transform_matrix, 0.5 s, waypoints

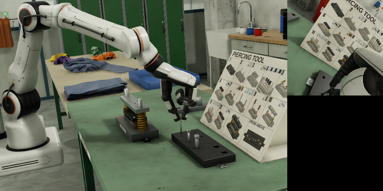R 565 -407 99, 1 1 -100, 100 -9 1, 0, tips 21 53 177, 24 78 179, 9 62 94, -14 58 84, -30 58 75. Base. Camera 129 -1501 469, 27 93 -24, 95 -30 -9
matrix: 0.087 0.996 0.010 0.565 0.996 -0.087 0.007 -0.407 0.008 0.010 -1.000 0.099; gripper: 0.000; thumb: 0.021 0.053 0.177; index: 0.024 0.078 0.179; middle: 0.009 0.062 0.094; ring: -0.014 0.058 0.084; little: -0.030 0.058 0.075
base: 0.000 0.000 0.000

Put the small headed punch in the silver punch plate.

matrix: 0.039 0.999 -0.002 0.538 0.999 -0.039 0.010 -0.342 0.010 -0.002 -1.000 0.169; thumb: 0.023 0.063 0.173; index: 0.025 0.068 0.175; middle: 0.009 0.064 0.089; ring: -0.015 0.060 0.079; little: -0.030 0.059 0.072
